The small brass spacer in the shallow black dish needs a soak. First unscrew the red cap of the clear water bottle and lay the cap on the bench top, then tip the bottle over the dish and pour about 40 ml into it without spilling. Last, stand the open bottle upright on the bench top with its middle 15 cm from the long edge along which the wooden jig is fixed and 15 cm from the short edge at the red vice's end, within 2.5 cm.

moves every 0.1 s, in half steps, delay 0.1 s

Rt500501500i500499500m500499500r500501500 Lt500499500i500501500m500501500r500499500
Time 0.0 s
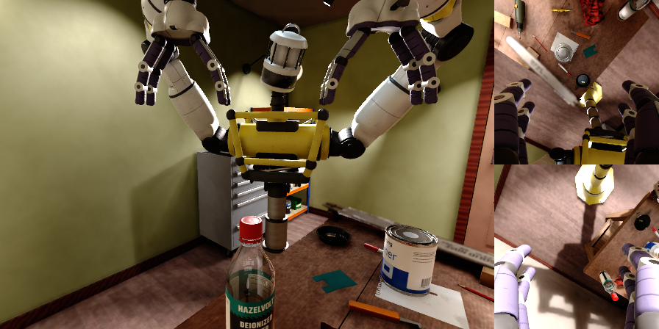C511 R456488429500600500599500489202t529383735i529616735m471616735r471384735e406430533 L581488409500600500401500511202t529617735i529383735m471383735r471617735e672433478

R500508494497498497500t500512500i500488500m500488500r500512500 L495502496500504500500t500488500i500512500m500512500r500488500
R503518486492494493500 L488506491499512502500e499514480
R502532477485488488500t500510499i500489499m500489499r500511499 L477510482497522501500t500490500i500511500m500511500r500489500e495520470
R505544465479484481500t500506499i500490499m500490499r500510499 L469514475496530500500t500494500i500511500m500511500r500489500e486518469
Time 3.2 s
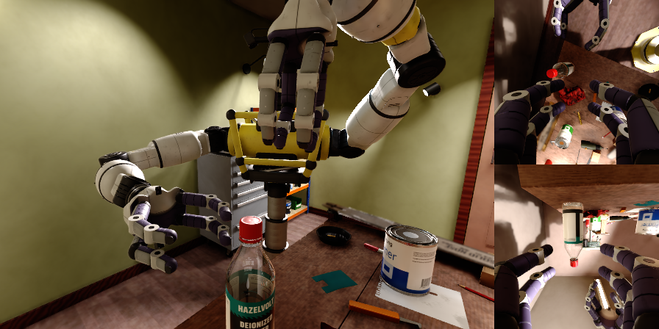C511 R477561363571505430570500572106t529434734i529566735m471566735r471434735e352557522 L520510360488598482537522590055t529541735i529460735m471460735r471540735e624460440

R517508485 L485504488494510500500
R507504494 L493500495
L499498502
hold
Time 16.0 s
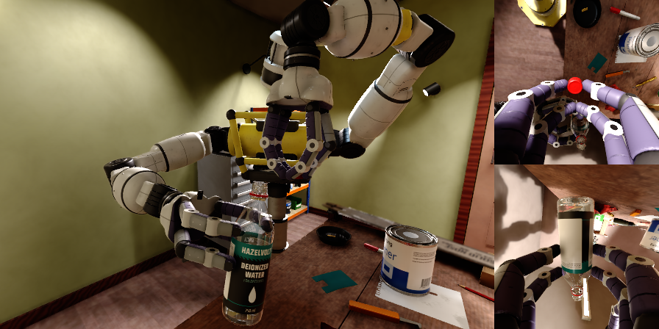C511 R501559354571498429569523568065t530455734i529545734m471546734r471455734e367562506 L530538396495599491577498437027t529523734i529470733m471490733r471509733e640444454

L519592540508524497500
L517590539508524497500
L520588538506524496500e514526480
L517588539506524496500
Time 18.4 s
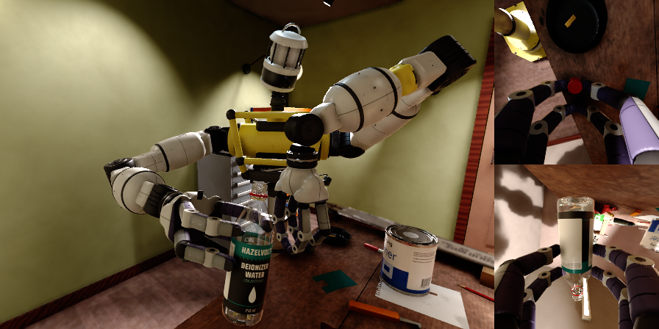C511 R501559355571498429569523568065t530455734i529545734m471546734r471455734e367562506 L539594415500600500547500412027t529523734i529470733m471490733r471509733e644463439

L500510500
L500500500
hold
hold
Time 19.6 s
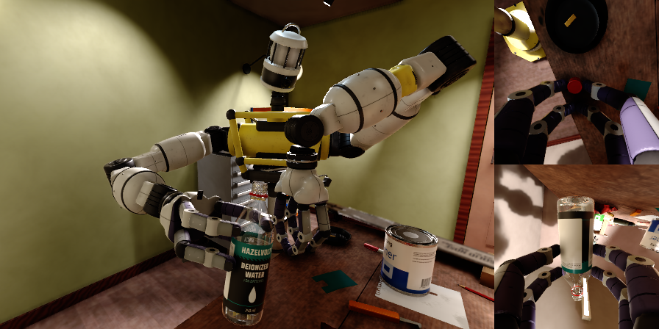C511 R501559355571498429569523568065t530455734i529545734m471546734r471455734e367562506 L539594415500600500547500412032t529525734i529468734m471488734r471511734e644463439

Lt500519500i500481500m500474500r500527500
Lt500521500i500484500m500475501r500526501
Lt500518499i500486500r500521500
Lt500502500i500495500m500492500r500512500
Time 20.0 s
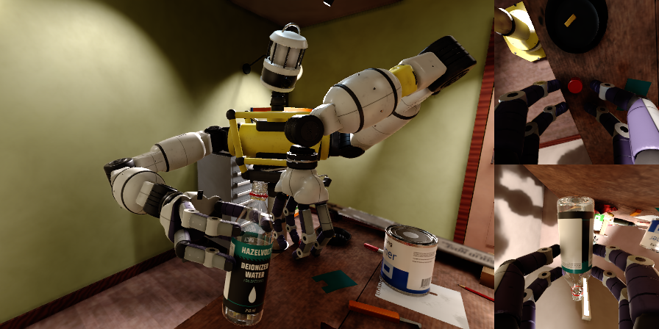C511 R501559355571498429569523568065t530455734i529545734m471546734r471455734e367562506 L539594415500600500547500412071t529547734i529451734m471463735r471536734e644463439

Lt500493500i500503500m500497500r500509500
Li500508501
Li500510500r500504501
Li500509500r500502501
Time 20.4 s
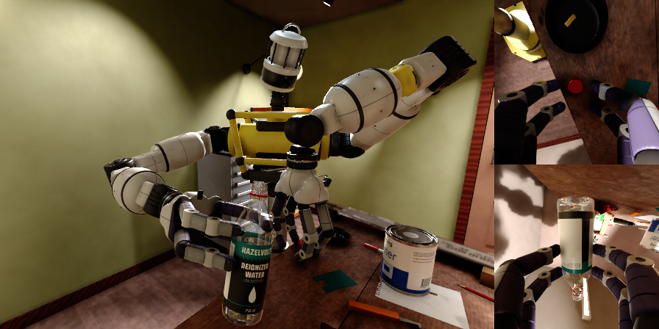C511 R501559355571498429569523568065t530455734i529545734m471546734r471455734e367562506 L539594415500600500547500412060t529541734i529455735m471461734r471544734e644463439

Lt500499501i500507500r500497501
Li500503500
Lr500496500
L499502502500500500500i500499500r500496500
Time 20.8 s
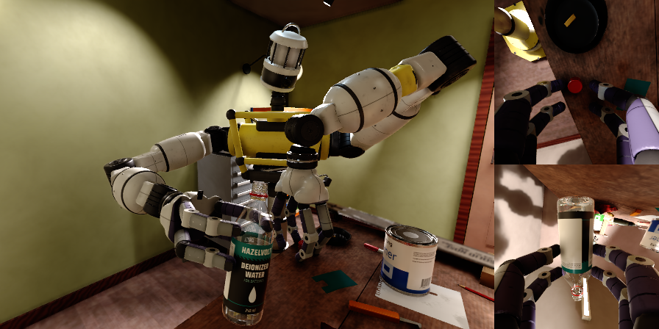C511 R501559355571498429569523568065t530455734i529545734m471546734r471455734e367562506 L539594414500600500547500412053t529540735i529461735m471461734r471542735e644463439

L499500502r500496500
L499494502
L500480500
L501462498r500501500
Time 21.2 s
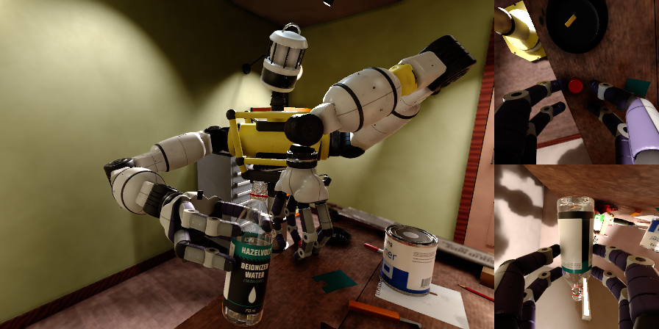C511 R501559354571498429569523568065t530455734i529545734m471546734r471455734e367562506 L538592415500600500547500412054t529540735i529461735m471461734r471539735e644462440

L502444501
L504430500
L510410495
R502498505499500502500 L519400497500500500500
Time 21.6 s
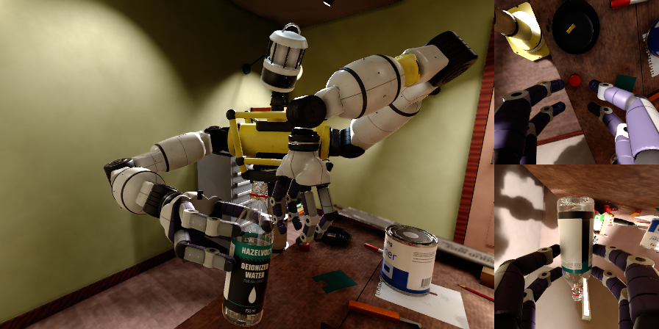C511 R501559355571498429569523568065t530455734i529545734m471546734r471455734e367562506 L540577414500600500547500412054t529540735i529461735m471461734r471540735e649457444

R509500516502500507500 L524394494e532464534
R514500529503502510500 L524400494e524468531
R516498536504502512500 L521412495e520476527
R517504539505502515500e486372497 L519430497e512482520
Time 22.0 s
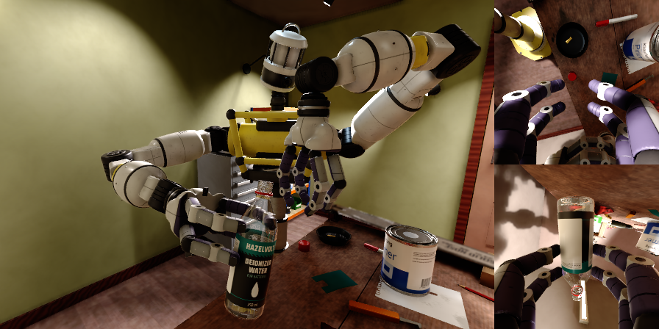C511 R503559360570503428569527568065t530455734i529545734m471546734r471455734e363547505 L545556413499600499547500412054t529540735i529461735m471461734r471540735e656451451

R516502541506500517500e495368496 L515436495e508482518
R519500544507500520500e503364497 L512446496
R520502547507500520500e509364499 L511456498
R524504548508500523500e517364500 L512460496
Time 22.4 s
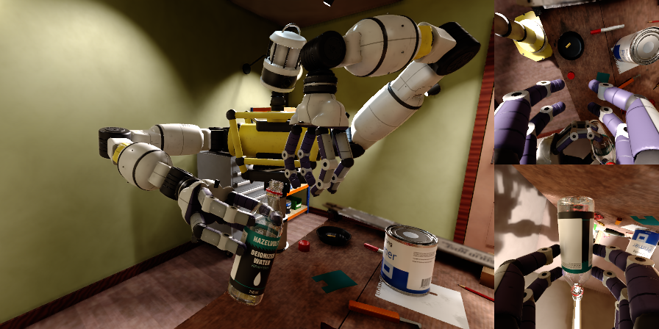C511 R507561370567513427566532567065t530455734i529545734m471546734r471455734e363522505 L547544413499600500547500412054t529540735i529461735m471461734r471540735e658448454

R525500551508500523500e529370498 L510460495
R530504561509502525500e538356502 L509464499
R533502564509502527500e549356502 L509464499
R538504573510502530500e561352504 L509466499
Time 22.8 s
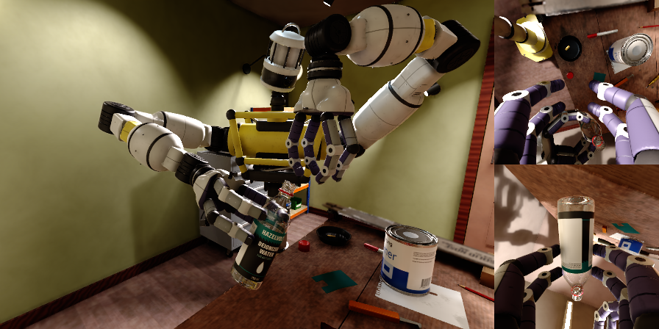C511 R513563382563527427562539568065t530455734i529545734m471546734r471455734e369497505 L550535412499600500547500412054t529540735i529461735m471461734r471540735e659446457

R541506581511502532500e577348506 L507470498
R545508588511502537500e590352507 L505480498
R551508595513502539500e600358509
R551508595513504537500e607372507
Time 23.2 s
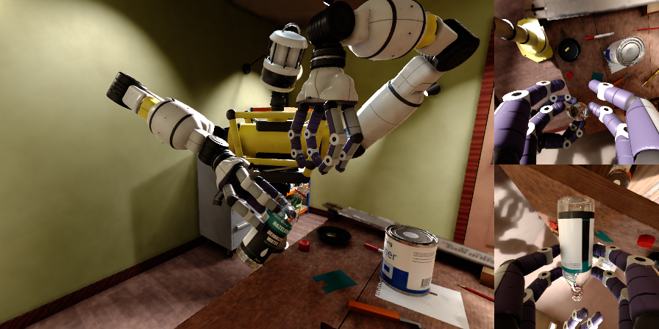C511 R520565401552546428553549569065t530455734i529545734m471546734r471455734e384470507 L551530412499600500547500412054t529540735i529461735m471461734r471540735e660445458

R553510596513504537500e632364513
R553510594511502539500e659352528
R555510597511502539500e685350544
R550510591511502537500e688366557
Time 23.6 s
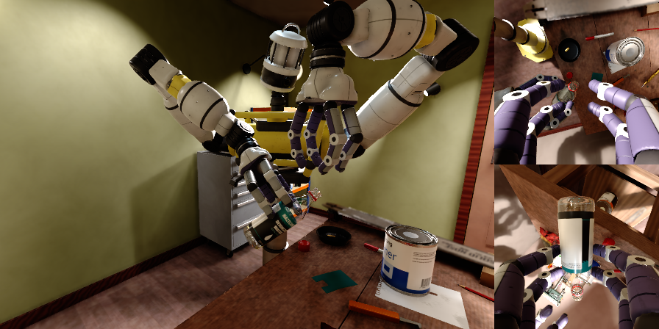C511 R530569422535562430542557571065t530455734i529545734m471546734r471455734e413443511 L551531412500600500547500412054t529540735i529461735m471461734r471540735e659445458

R543510577511502532500e670394560
R536510561509502525500e640424555
R527506545506500517500e603450545
R521504530505498515500e572470530
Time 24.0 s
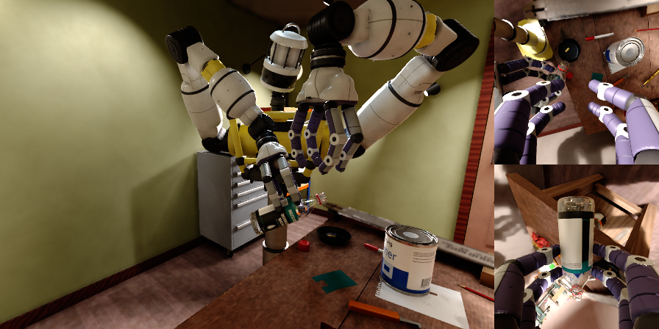C511 R536571435521571433533560573065t530455734i529546734m471546734r471455734e442427521 L551531412500600500547500412054t529540735i529461735m471461734r471540735e659445458

R512508513503498514500e546488509
R506512502503500514500e531500497
R504512501504500512500e523504490
R502510501502498511500e523504492
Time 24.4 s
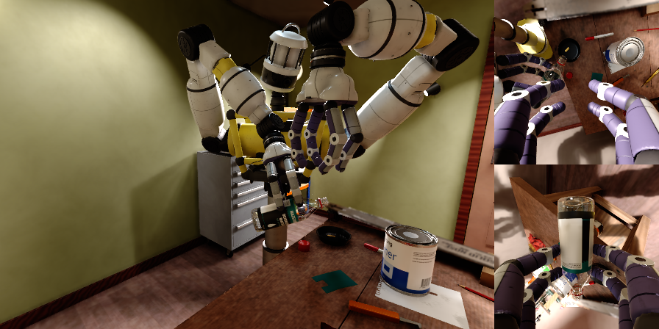C511 R536574437514574434528561574065t530455734i529545734m471546734r471455734e448426522 L551531411500600500547500412054t529540735i529461735m471461734r471540735e660445458

R502508501500498511500 L499498502
R502512501500500511500
R502508501500500511500
R502508501502500511500
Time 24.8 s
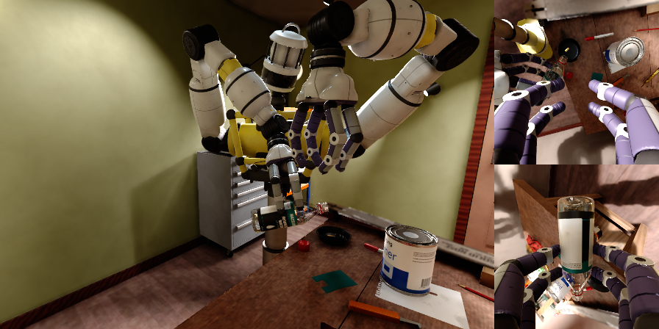C511 R536576437508575435522563575065t530455734i529545734m471546734r471455734e456426521 L551531412500600500547500412054t529540735i529461735m471461734r471540735e660445458

R502508501501500509500e516508491
R502508501501500509500e504514480
R500508500501500509500e500516478
R502504501499500508500t500519495i500472493m500472493r500527493e502512484
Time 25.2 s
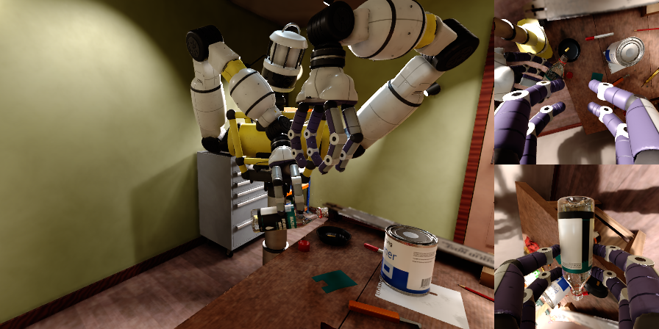C511 R536578437504576435518563575065t530455734i529545734m471546734r471455734e457427519 L551531412500600500547500412054t529540735i529461735m471461734r471540735e660445458

R501506503500500506500e510506491
R502504501500500504500e516500498
R501502498500500504500e516498502
R500502500500500504500
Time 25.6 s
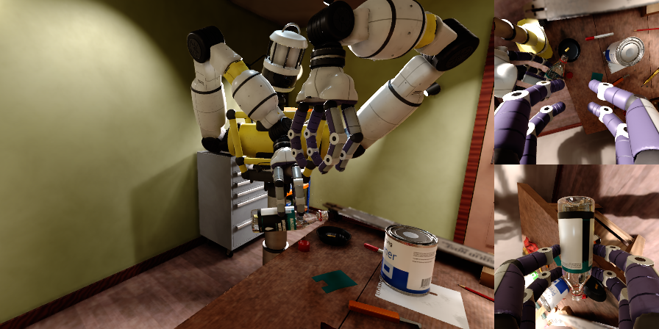C511 R537579437501576436516564576065t530456734i529546734m471546734r471455734e459429516 L551530412500600500547500412054t529540735i529461735m471461734r471540735e660445458

R500502500500500504500
R502502501500500504500
hold
hold
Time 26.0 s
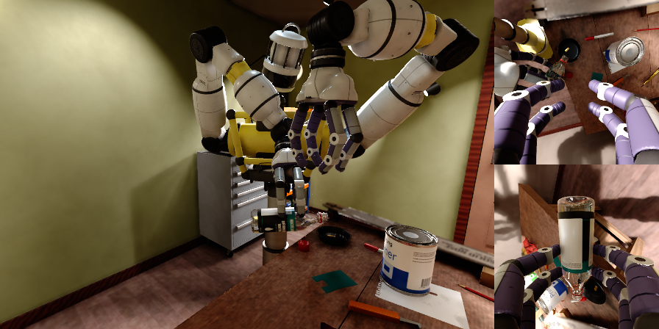C511 R537580437499577436514564576065t530456734i529546734m471546734r471455734e461429516 L551531412500600500547500412054t529540735i529461735m471461734r471540735e660445458

hold
hold
hold
R501500503499500502500
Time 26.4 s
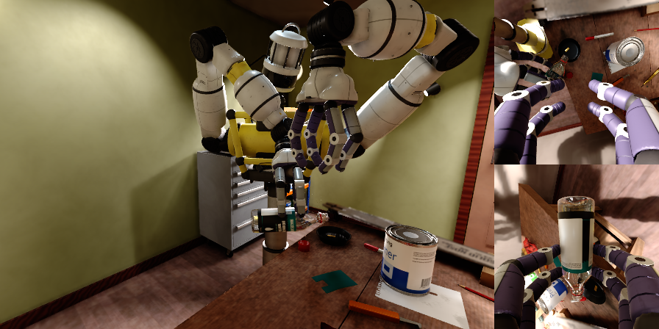C511 R537580437499577436514564576065t530456734i529546734m471546734r471455734e462429516 L551531412500600500547500412054t529540735i529461735m471461734r471540735e660445458

R501502503500500504500
R504504501
R504502500500500504500
R502502501500500504500e506508491
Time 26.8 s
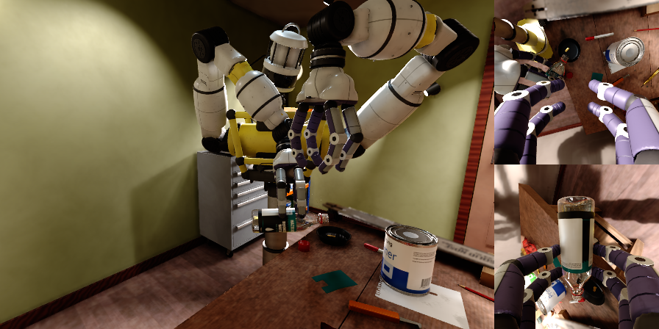C511 R537581437497577436513564576065t530456734i529546734m471546734r471455734e463429516 L551531412500600500547500412054t529540735i529461735m471461734r471540735e660445458

R504502501500500504500e494512483
R502502501500500504500e491516479
R502502501499500504500e493516480
R504500501499500504500
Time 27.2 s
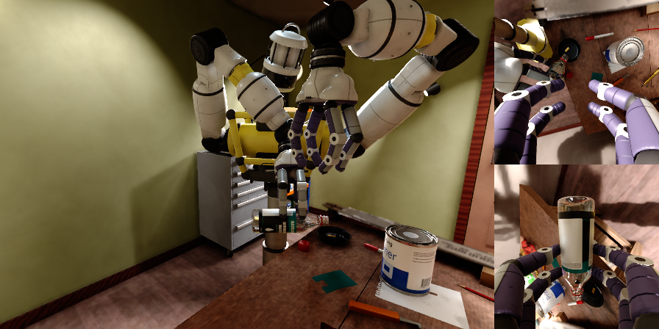C511 R538582437495577436511564576065t530456734i529546734m471546734r471455734e462433512 L551531412500600500547500412054t529540735i529461735m471461734r471540735e660445458

R504498501
R504498501501500503500
hold
hold
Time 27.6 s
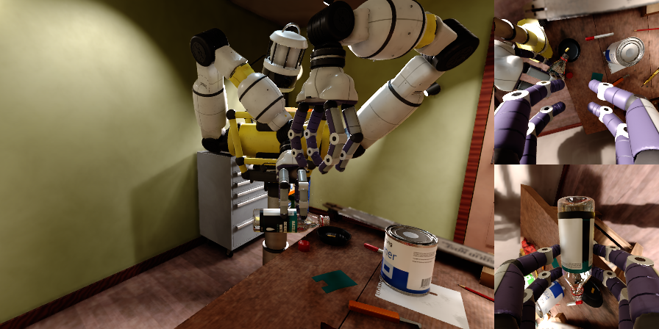C511 R538582438494577436510564576065t530456734i529546734m471546734r471455734e463433511 L551530412500600500547500412054t529540735i529461735m471461734r471540735e660445458

hold
hold
hold
R500498500499500502500
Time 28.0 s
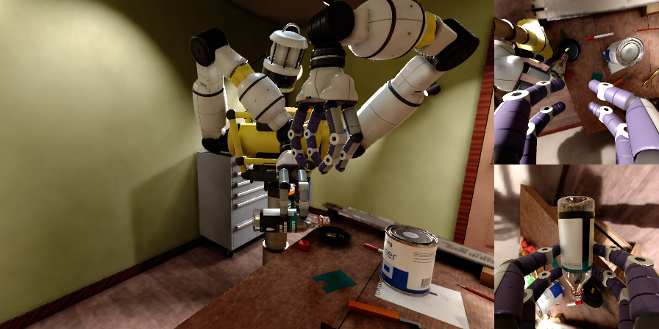C511 R538582438494577436510564576065t530456734i529546734m471546734r471455734e463433511 L551531412500600500547500412054t529540735i529461735m471461734r471540735e660445458

R500496500
R500496500500500504500
R500496500
hold
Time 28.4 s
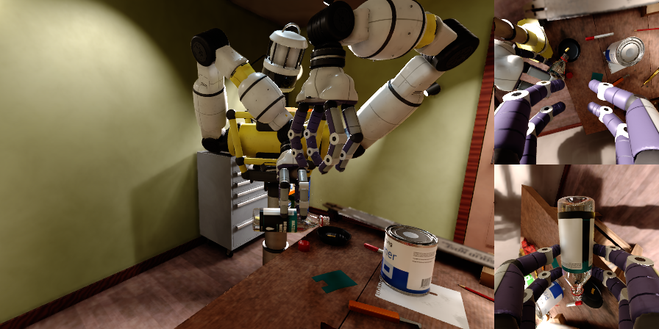C511 R538582437492577437509564576065t530456734i529546734m471546734r471455734e464433512 L551531412500600500547500412054t529540735i529461735m471461734r471540735e660445458

R500496500499500502500
R500496500
R502496501499500502500
hold
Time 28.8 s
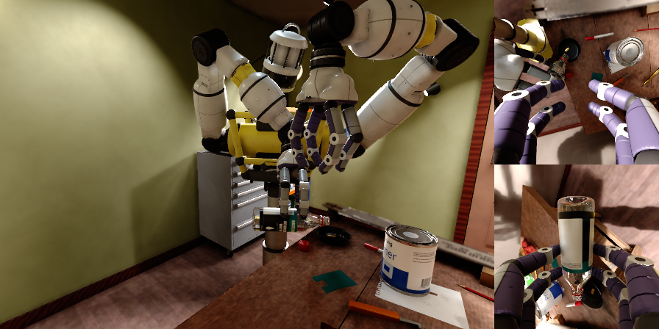C511 R538581437492577436508564576065t530456734i529546734m471546734r471455734e464433512 L551531412500600500547500412054t529540735i529461735m471461734r471540735e660445458

R500498500499500502500
hold
hold
hold
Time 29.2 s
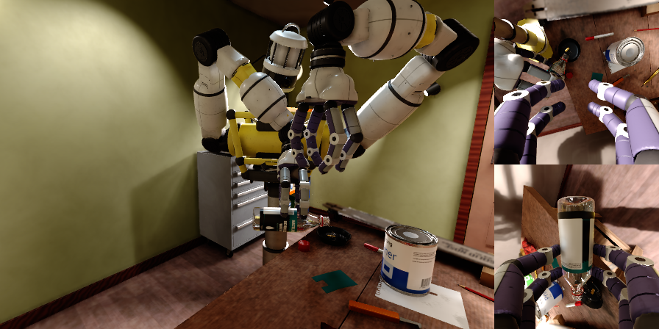C511 R538581437491576436508564576065t530456734i529546734m471546734r471455734e465433512 L551531412500600500547500412054t529540735i529461735m471461734r471540735e660445458

hold
hold
hold
hold
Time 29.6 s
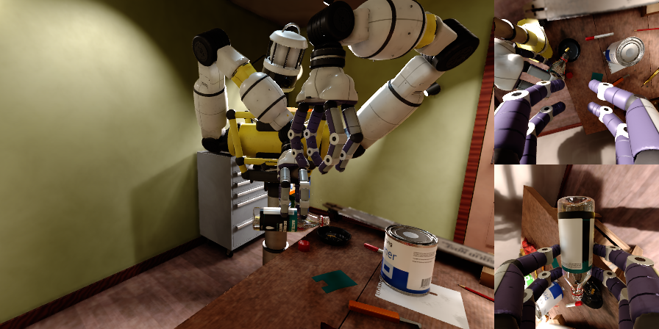C511 R538581437491576436508564576065t530456734i529546734m471546734r471455734e465433512 L551531412500600500547500412054t529540735i529461735m471461734r471540735e660445458

hold
hold
hold
hold
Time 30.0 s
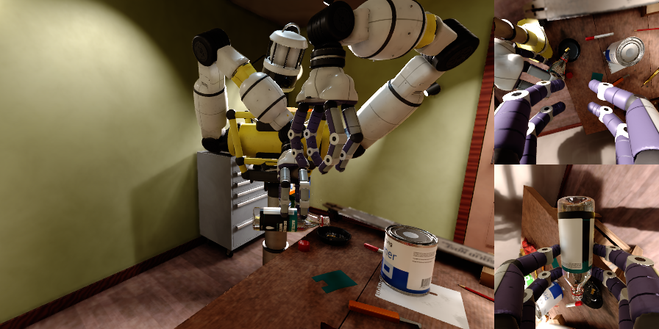C511 R538581437491576436508564576065t530456734i529546734m471546734r471455734e465433512 L551531412500600500547500412054t529540735i529461735m471461734r471540735e660445458

hold
hold
hold
hold
